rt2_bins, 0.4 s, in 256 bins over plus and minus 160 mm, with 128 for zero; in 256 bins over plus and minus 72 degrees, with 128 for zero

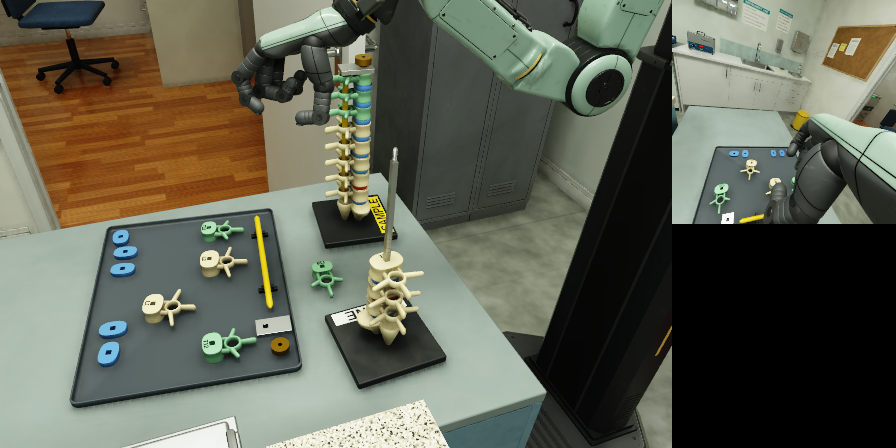R 617 -66 346, 27 19 -94, 78 -61 10, 29, tips 23 23 129, 22 90 130, 8 52 89, -13 49 80. Base. Camera 766 610 686, -26 -75 -60, -95 32 0

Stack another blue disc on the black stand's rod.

0 200 114 137 127 125 137 190 128 128 128 128 128 128 128 128 128 128 128 128 128 128 128
